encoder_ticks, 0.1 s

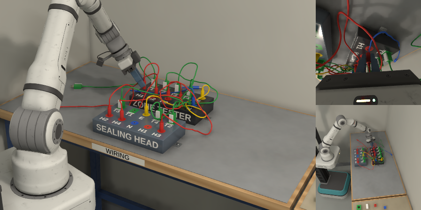R joints -31 35 96 -44 50 106, 626 202 90, 37 -39 -84, 72 70 -1, 11. Torso joints 481. Base. Camera -534 -1001 805, 65 63 -43, 70 -71 2
1697,2449,3145,1553,2615,3252,11,481,0,0,2048

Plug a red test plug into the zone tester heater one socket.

1697,2467,3112,1561,2625,3239,0,481,0,0,2048
